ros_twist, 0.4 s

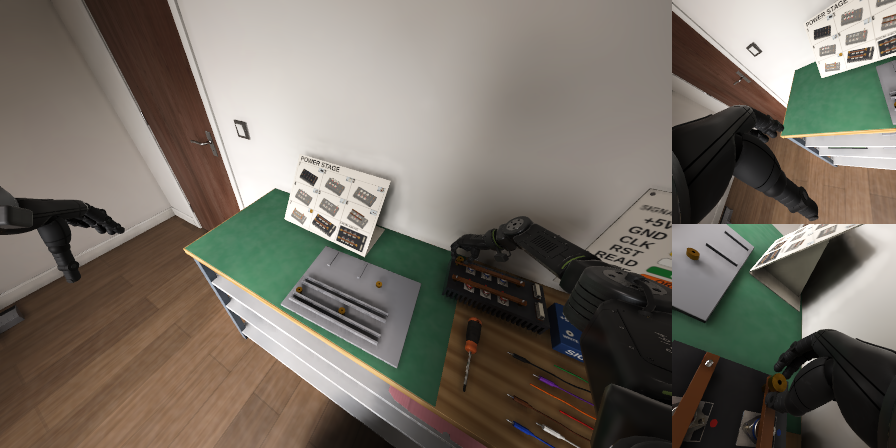R 577 -495 84, 0 0 -100, 82 57 0, 24, tips 12 21 105, 20 58 105, 6 58 106, -8 34 55, -18 33 50. L 424 331 404, 0 0 -100, -100 0 0, 81, tips 13 10 103, 18 -89 104, 3 -90 105, -11 -90 102, -24 -88 86. Base. Camera 137 -11 664, 75 -10 -65, -13 -99 0

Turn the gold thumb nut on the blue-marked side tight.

right_twist: {linear: {x: 0.000, y: 0.000, z: 0.000}, angular: {x: 0.00, y: 0.00, z: 0.00}}
right_gripper: {position: 0.001}
right_thumb: {thumb_x: 0.000, thumb_y: 0.005, thumb_z: -0.001}
right_index: {index_x: 0.001, index_y: -0.013, index_z: 0.000}
right_middle: {middle_x: 0.000, middle_y: -0.017, middle_z: -0.001}
right_ring: {ring_x: 0.000, ring_y: 0.000, ring_z: 0.000}
right_little: {little_x: 0.000, little_y: 0.000, little_z: 0.000}
left_twist: {linear: {x: 0.000, y: 0.000, z: 0.000}, angular: {x: 0.00, y: 0.00, z: 0.00}}
left_gripper: {position: 0.081}
left_thumb: {thumb_x: 0.000, thumb_y: 0.000, thumb_z: 0.000}
left_index: {index_x: 0.000, index_y: 0.000, index_z: 0.000}
left_middle: {middle_x: 0.000, middle_y: 0.000, middle_z: 0.000}
left_ring: {ring_x: 0.000, ring_y: 0.000, ring_z: 0.000}
left_little: {little_x: 0.000, little_y: 0.000, little_z: 0.000}
cmd_vel: {linear: {x: 0.000, y: 0.000}, angular: {z: 0.000}}
